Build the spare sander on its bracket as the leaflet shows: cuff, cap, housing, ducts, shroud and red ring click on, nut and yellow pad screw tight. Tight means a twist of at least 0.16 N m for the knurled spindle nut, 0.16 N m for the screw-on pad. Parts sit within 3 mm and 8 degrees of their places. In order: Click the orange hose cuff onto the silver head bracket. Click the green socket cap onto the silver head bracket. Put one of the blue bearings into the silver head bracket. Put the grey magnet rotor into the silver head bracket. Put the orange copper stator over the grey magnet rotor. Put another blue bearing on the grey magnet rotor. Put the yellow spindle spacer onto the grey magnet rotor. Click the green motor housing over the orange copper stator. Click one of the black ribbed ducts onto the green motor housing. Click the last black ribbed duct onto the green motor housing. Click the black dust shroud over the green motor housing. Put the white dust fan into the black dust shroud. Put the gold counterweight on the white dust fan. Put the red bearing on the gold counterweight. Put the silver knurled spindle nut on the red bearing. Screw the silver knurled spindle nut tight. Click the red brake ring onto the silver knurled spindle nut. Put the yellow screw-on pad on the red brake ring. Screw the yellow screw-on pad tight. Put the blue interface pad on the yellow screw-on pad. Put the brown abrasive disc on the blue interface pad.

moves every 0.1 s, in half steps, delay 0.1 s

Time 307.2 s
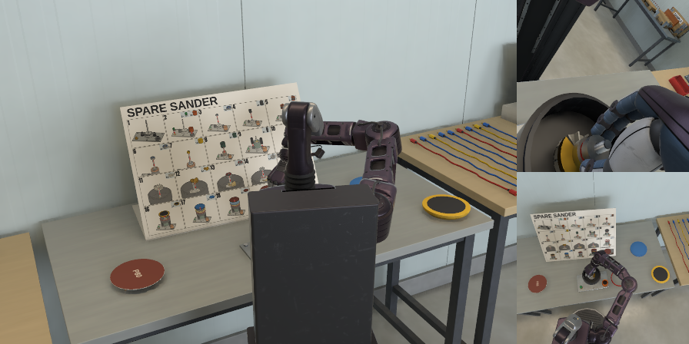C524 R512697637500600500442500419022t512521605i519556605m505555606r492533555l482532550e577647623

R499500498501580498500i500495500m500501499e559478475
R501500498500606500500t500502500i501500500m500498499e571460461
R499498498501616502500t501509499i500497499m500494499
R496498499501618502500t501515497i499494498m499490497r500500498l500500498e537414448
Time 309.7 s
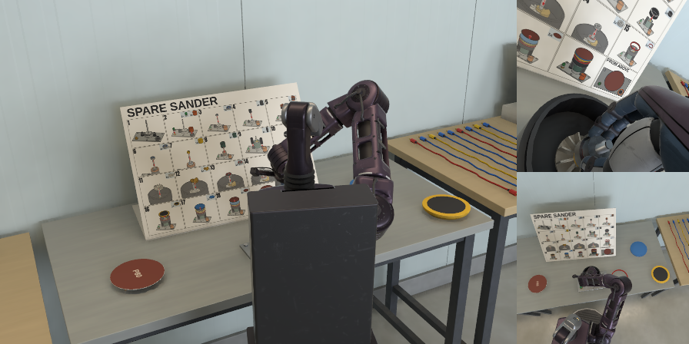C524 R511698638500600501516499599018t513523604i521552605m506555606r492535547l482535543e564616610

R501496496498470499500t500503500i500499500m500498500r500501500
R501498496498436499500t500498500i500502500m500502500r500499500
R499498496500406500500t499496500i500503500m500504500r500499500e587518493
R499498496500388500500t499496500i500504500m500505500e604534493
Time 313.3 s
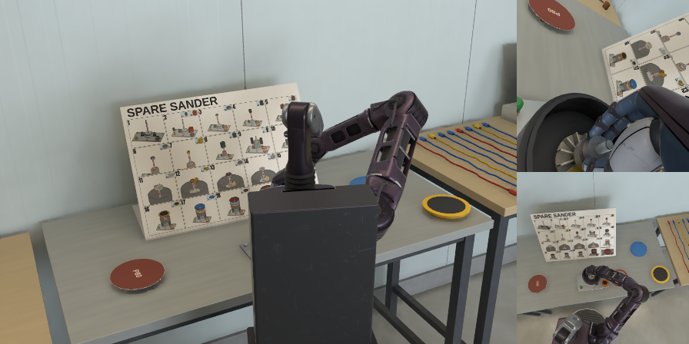C524 R512698637500600500405500530018t511523604i520553605m505555605r492534551l482534546e586621607

R501498498501536498500r500500498l500500498e445444473
R499498498501536498500e467468483
R499498498501538498500e493492494
R499498498500556500500
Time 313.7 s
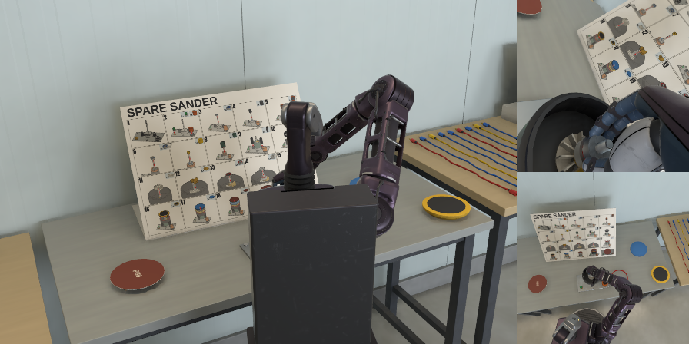C524 R512698637500600500413500550018t512524604i520553605m505555605r492534549l482534544e577611602

R498498499502580501500t504517495r499501499l500501500e530548533
R498496499502598501500e508546539
R498496499502610501500
R498496499502608501500
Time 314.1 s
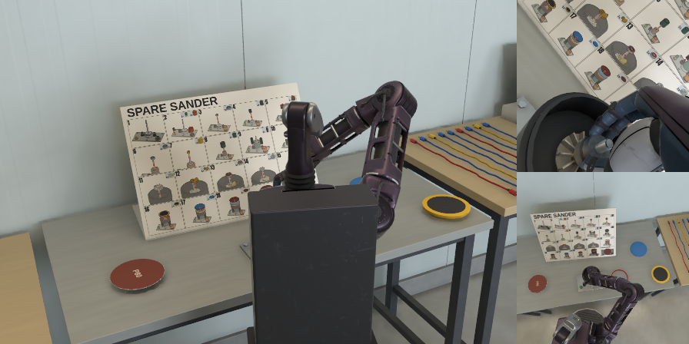C524 R512698637500600500449500586018t512524604i520554605m505556605r492534548l482535543e579617607

R497496497502594501500e416482504
R499496498500568500500r500501499
R499496498500536500500
hold
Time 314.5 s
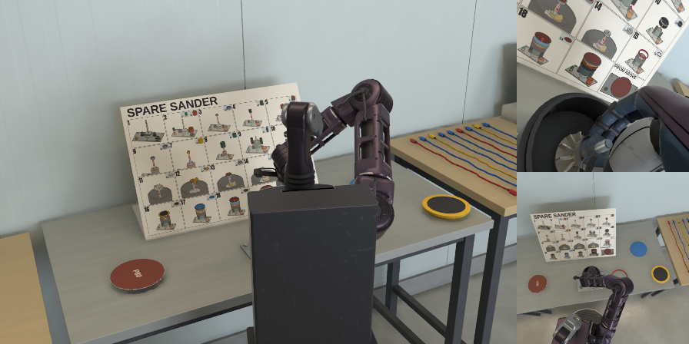C524 R512698638500600500511500599018t513524604i520553605m505555605r491535547l482535543e565615609

hold
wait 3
R499494496
hold
hold
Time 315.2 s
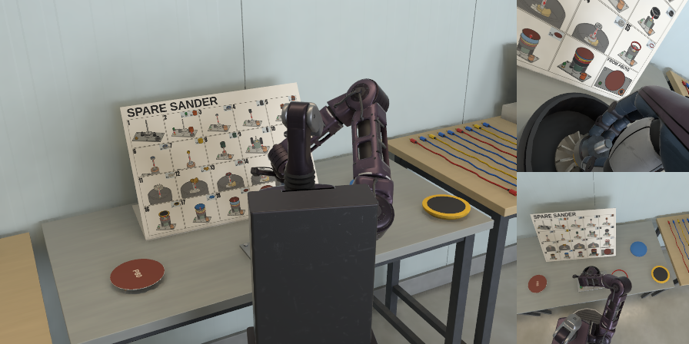C524 R512698638500600500516500599018t513524604i520553605m505555605r491535547l482535543e564615609

R499494496500488500500t502514496i498491497m500492497r500501500
R499494496500472500500t501505499i499497499m500497499
R499496498500438500500t500499500i500501500m500501500r500499500
R497496497500408500500t499497500i500503500m500503500r500499500e585516494
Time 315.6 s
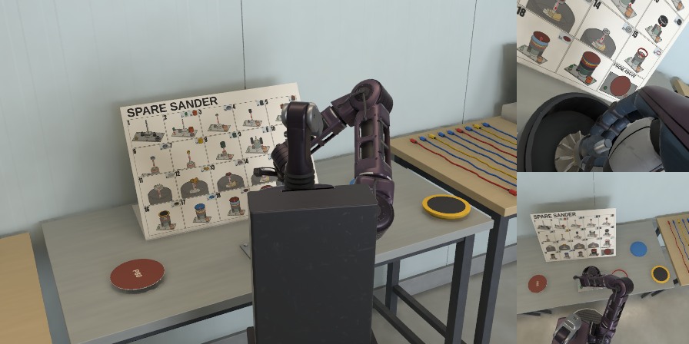C524 R512698637500600500503500600019t514523605i520555606m505556605r492536547l482535543e566615609

R499498496500390500500t499496500i500504500m500504500e604538498
R499498496500388500500
R501502498500400500500m500502500
R499500498500416500500i500502500m500500499r500500501l500500501
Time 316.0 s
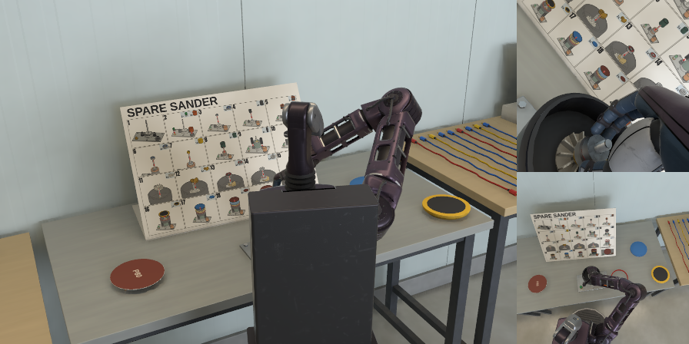C524 R512697637500600500436501577027t513519605i520558606m505560605r492535547l482535543e584621608

R496498499500424500500r500499503e541544509
R496498499501424502500m500499500l500498504e555592526
R500502500499420502500r500499505l500499503e553624535
R502502501500414500500l501498503
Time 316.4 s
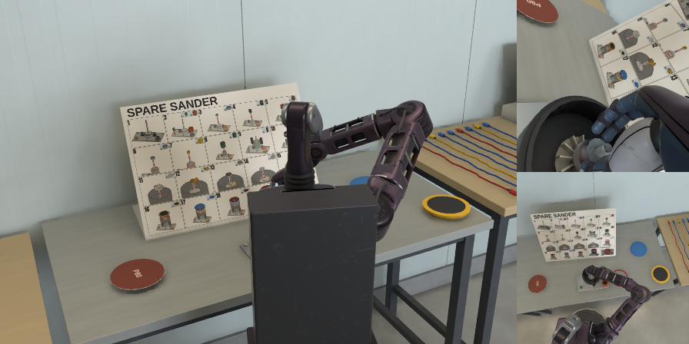C524 R511697637500600500406500533028t513519605i520560606m505560605r492534550l482534546e592630610

R501500498501402498500l501499502
R497500497500392500500r500500502l501499502
R497500497500386500500r500500502
R498500499500388500500l500500501e425526538
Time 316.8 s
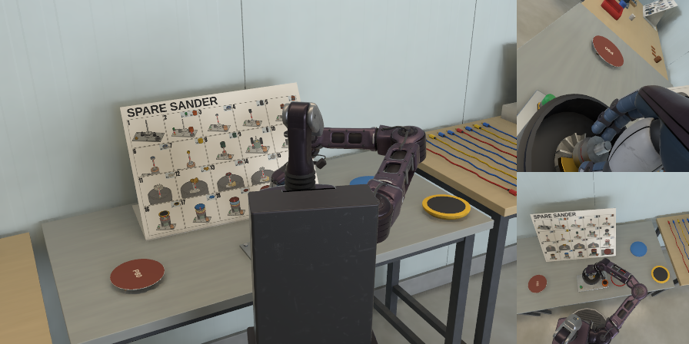C524 R512697637500600500406500466028t513518605i520560606m505559605r492533554l482532548e593649617

R499500498500402500500t500501500l500500501e426494527
R497500497501424498500e432460514
R499500498501458498500e455462506
hold
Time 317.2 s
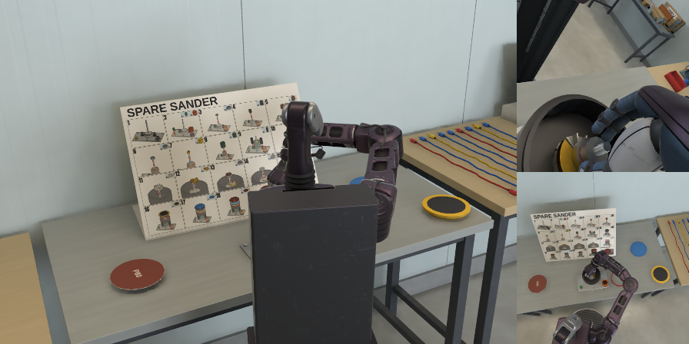C524 R512697637499600500442499418028t513519605i520560606m505559605r492533555l482532549e579650623

Rr500500501
hold
hold
hold
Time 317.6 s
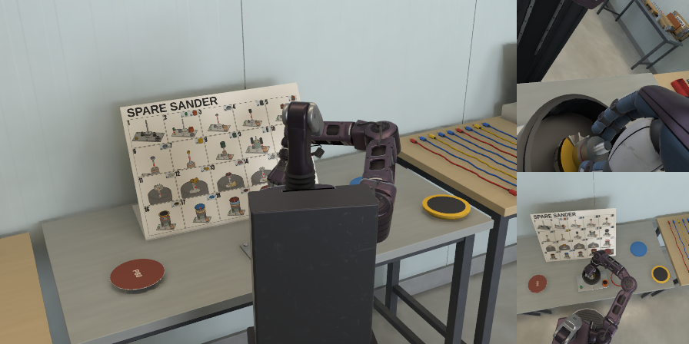C524 R512697637500600500445499417028t513519605i520560606m505559605r492533556l482532550e577647623

hold
R498500499
hold
R497502497
hold
R499500498
Ri500498500m500499500
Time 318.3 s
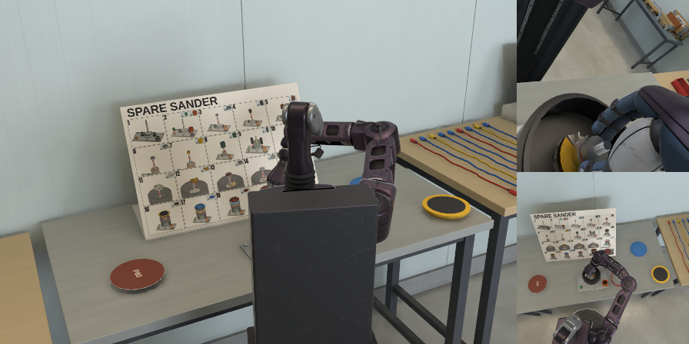C524 R512698637500600500444500417028t513519605i520560606m505559605r492533556l482532550e577648623

Ri500494500m500495500
hold
Ri500494500m500495500
Ri500494500m500495500
Ri500494500m500499500
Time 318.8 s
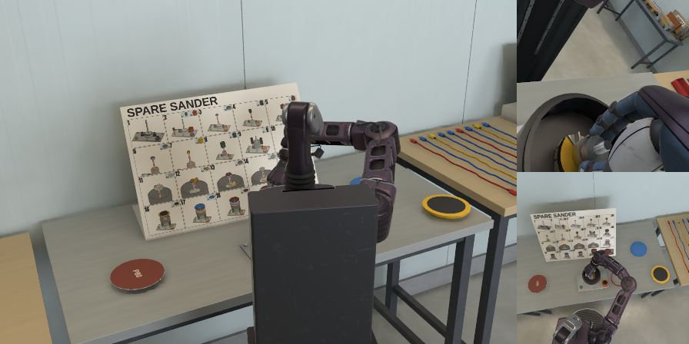C524 R512698637500600500444500417023t513519605i520554606m505555606r492533556l482532550e577648623

Rt500509498i499495498m500496498r500500499
Rt502523493i498491496m499491495r500500498l500501499
Rt503533487i497485493m499485493r500500497l501500498
R498498499500516500500t503529489i498486494m499487494
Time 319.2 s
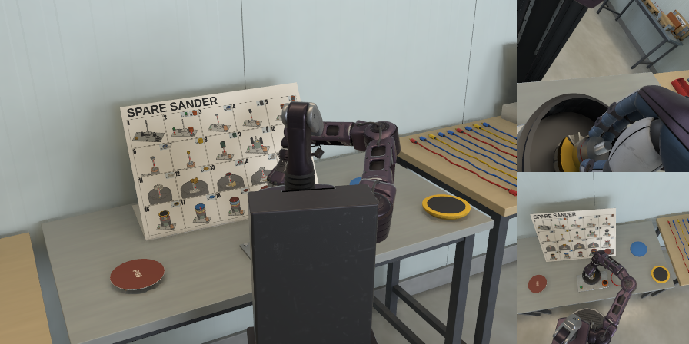C524 R512698637500600500444500417019t513521604i520552605m505553605r492533554l482533549e577648623

R500498500502542501500t501522492i498488495m500489495r500500497l501500498
R502496501502568501500i498488496l501500498e554478477
R502496501500584500500t502524491i497487495m500487494r500500498
R502498501500592500500t504527489i497485494m499484492r500500498l500500498
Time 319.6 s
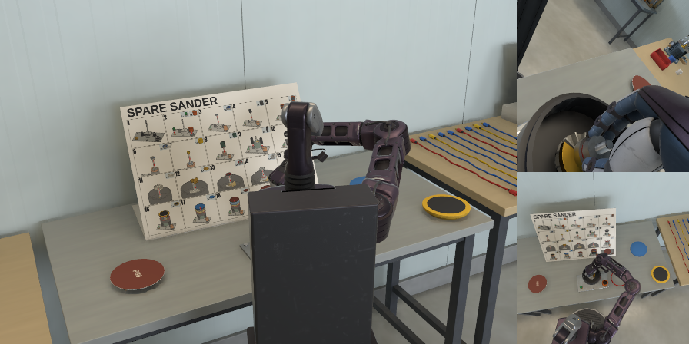C524 R512698637500600500421500439018t512523604i521552605m505555605r492533551l483533546e583646621

R502498499500596500500t505529488i496483493m499482492r500500498l500500498e551448458
R502496499502596501500r500500498
R504496499502592501500m499482491r500501498l500501499
R502498499500578500500i497482493m499481491l500501499
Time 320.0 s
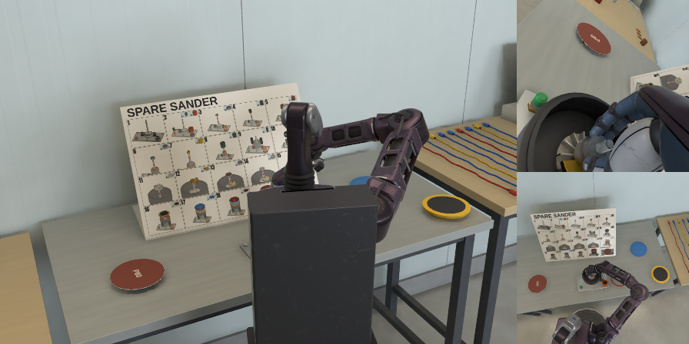C524 R512698637500600500400500499017t512524604i519553605m506555605r492533549l483533544e592636613

R503498497500558500500e472422467
R503498497500544500500
R503498497500536500500
R505498497501534498500i499481492r499501499l500501499e437428466
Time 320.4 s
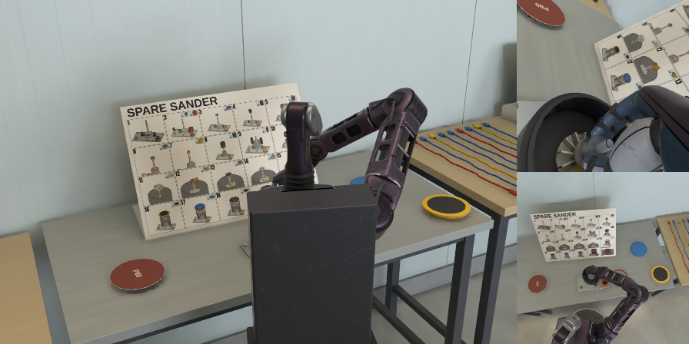C524 R512698637499600500407499537017t513524604i518554606m507555605r492534548l482534544e587621607

R505498495501536498500e447446473
R504498493501538498500e473472484
R504498495500540500500e508504502
R504498495500540500500t506527488i496483493m497479490r500501499e527526514
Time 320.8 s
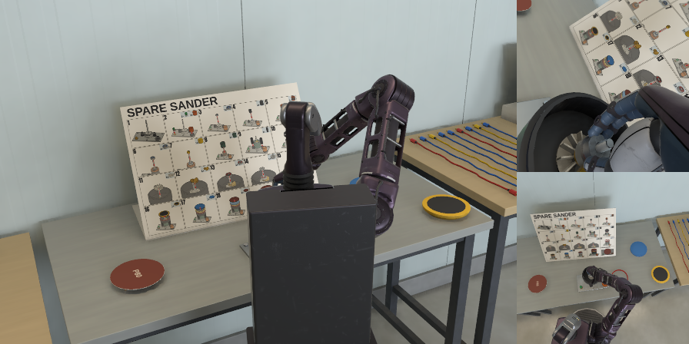C524 R512698637500600500419500558017t510525604i522552605m508556606r491535547l482535543e578611602

R504498495500542500500e528534520
R502498494501552498500e518538526
R500496494501570498500t509527488m494478489r500501500
R500496494500588500500
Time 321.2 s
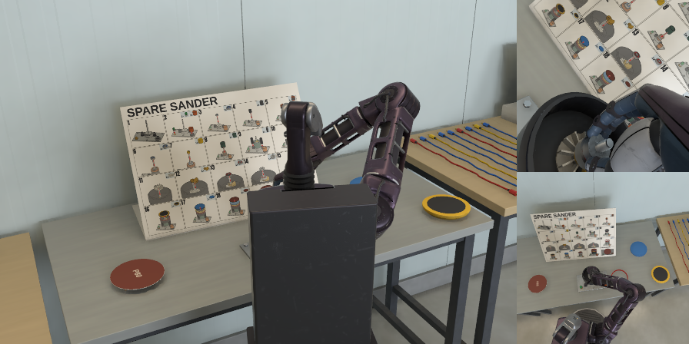C524 R512698637500600500441500581016t510525604i522552605m510556606r491536547l482535543e582617606

R500496494502594501500
R497496495502588501500t509527488i495482492m504484492
R497496495501576498500
R497496495501554498500
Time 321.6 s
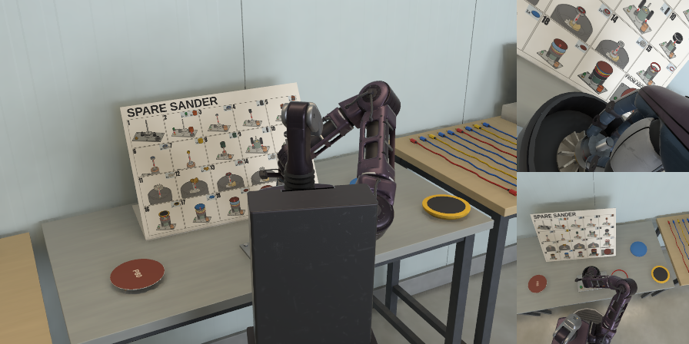C524 R512698637499600500498500600013t510526603i524551605m500553605r491536547l482535543e571617609

R497496495501528498500m504482491
R499496496500512500500
Rt513525488i492483492m501479490
Rm497481491
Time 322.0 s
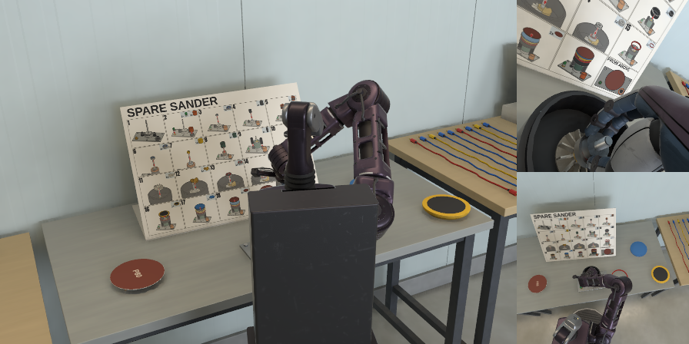C524 R512698637500600500516500599014t509526603i525551605m508556605r491536547l482535543e564616610

hold
R494496492t511522491i500481493m497484492
Rt505510498i503490498m501495498
Rt501500500i503500500m503502501
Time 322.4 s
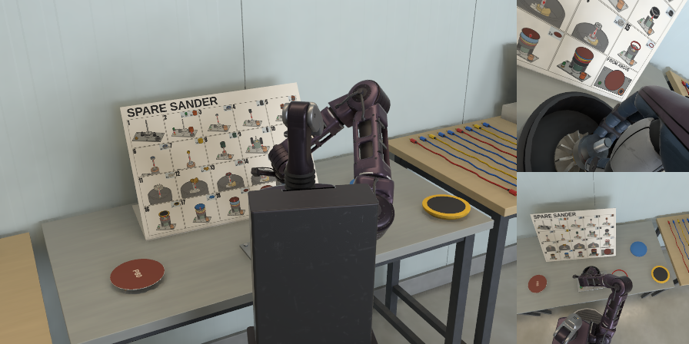C524 R512698637500600500516500599017t510525603i517555606m504554605r491536547l482535543e564616610

Rt500498500i501503500m503504501
Rt500495500i501504500m502505500
Rt501493500i501504499m501505499r500500502l500499502
Rt502495501m499504499r500499503l500499504
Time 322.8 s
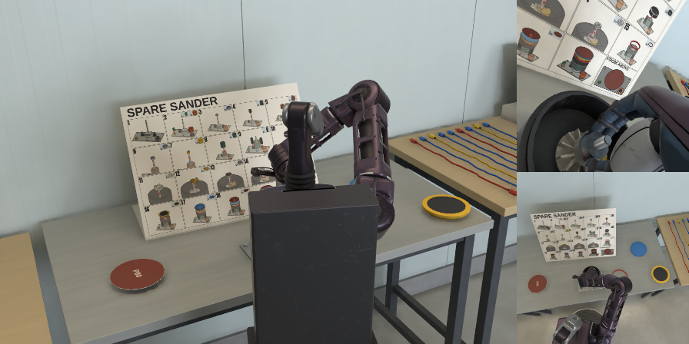C524 R512697637500600500516500599026t510522603i520560606m507560606r491536547l482535543e564616610

Ri500501499r500497504
R498498499500498500500i500499500m498500500r500498505
R500498500500490500500m499498500r500500503l501499503
R500500500500474500500t501500500r500500503
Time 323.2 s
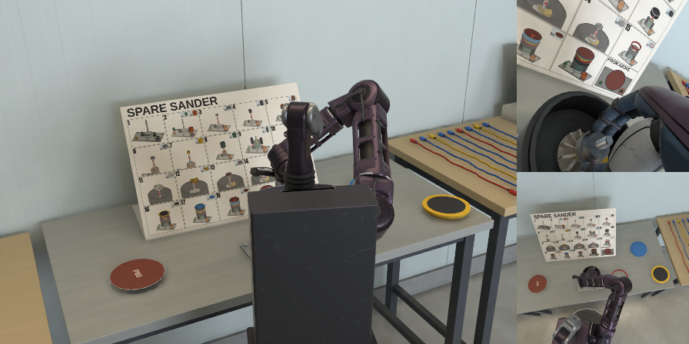C524 R511697637500600500515500599031t512518604i520561605m506563605r492534552l482534547e564616610

R500500500501442498500m500498500e553506496
R499500502501410498500r500500502l500500502
R500498500500392500500
R502500501500388500500r500500501e599542496
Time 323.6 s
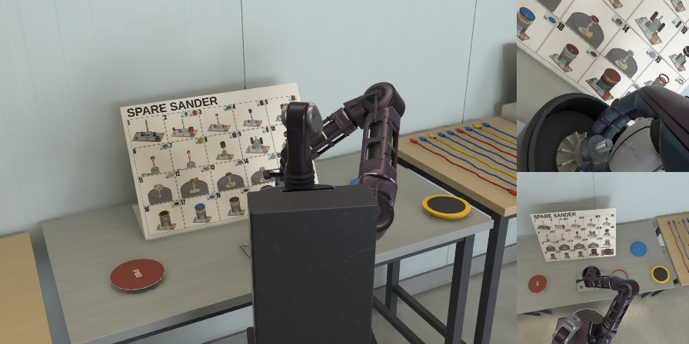C524 R511697637501600500470500596030t513518604i520561605m505561605r492534555l482533549e574618609

R500500500500398500500
R498500499500412500500
R496500499499424502500e538540504
R496498501499424502500e550584522
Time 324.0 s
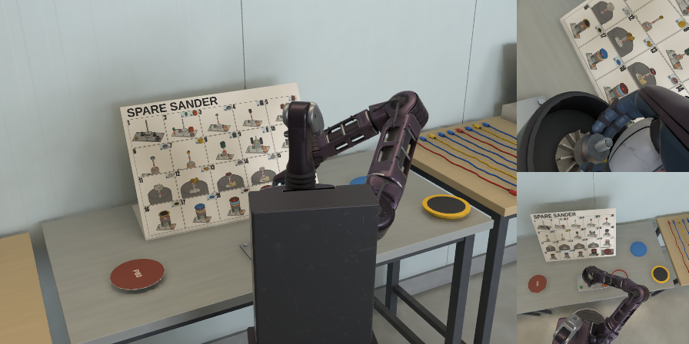C524 R512698637501600500418501557030t513518604i520561605m505561605r492534555l482533550e588623608

R500500500499420502500e549620534
R502500501500418500500e530622535
R501500498500422500500
R497500497500432500500
